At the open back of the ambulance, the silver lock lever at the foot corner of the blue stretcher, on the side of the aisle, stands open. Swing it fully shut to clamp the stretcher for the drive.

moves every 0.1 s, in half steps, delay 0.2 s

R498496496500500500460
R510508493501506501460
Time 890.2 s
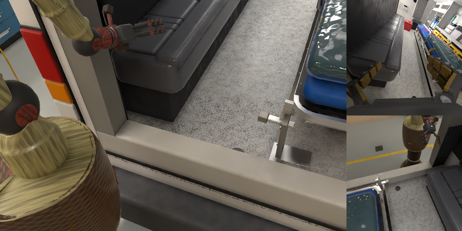C544 R461639499549538578585461465132e400520403

R524524487502514504460
R545548479502522507500
R563564474503530508500
R573576467504538510500
R574578466504540510460
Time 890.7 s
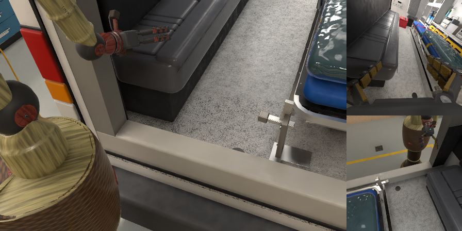C544 R471650495559540570580467451124e406525411

R573576464504540510460
R573576464504540510460
R574576466504540510460
R574578466506540508460
R574576466509540508460
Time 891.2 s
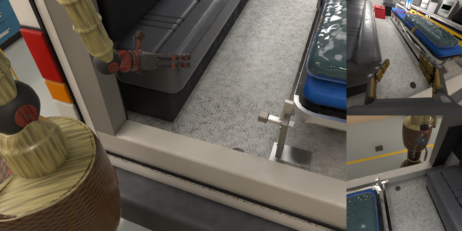C544 R488668489574543551564475427083e420538428

R571578466509540508460
R573576467509540508460
R573578467507540507460
R573578467507540507460
R573578467509540508463
